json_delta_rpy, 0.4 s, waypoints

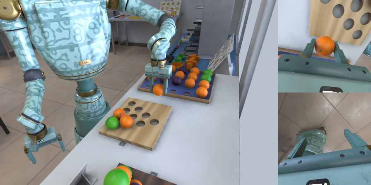R 360 -282 767, 0 0 -100, 0 -100 0, 110. L 444 244 955, 3 -3 -100, -82 -57 -1, 53. Base. Camera 1024 -159 1385, -75 39 -53, 49 87 -6

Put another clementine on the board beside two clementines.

{"right": {"position": {"x": 0.6, "y": -0.1, "z": -0.4}}, "left": {"position": {"x": 3.6, "y": -95.7, "z": -22.8}, "rotation": {"roll": 0.9, "pitch": 1.0, "yaw": -14.7}, "grip": 0.46}, "base": {"forward": 0.1, "left": -0.2, "turn_left": 0.0}}
